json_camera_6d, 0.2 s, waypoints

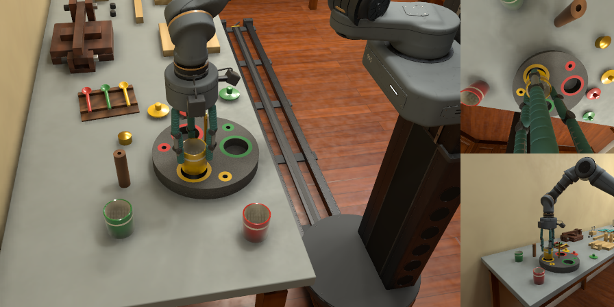R -78 -8 992, -3 73 68, -95 -24 22, 54. Base. Camera 1647, 3 -73 -68
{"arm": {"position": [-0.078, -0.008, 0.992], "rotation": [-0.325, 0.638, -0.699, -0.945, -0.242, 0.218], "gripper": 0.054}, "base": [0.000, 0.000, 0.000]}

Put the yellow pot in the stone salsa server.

{"arm": {"position": [-0.078, -0.006, 0.994], "rotation": [-0.327, 0.628, -0.706, -0.944, -0.244, 0.220], "gripper": 0.045}, "base": [0.000, 0.000, 0.000]}
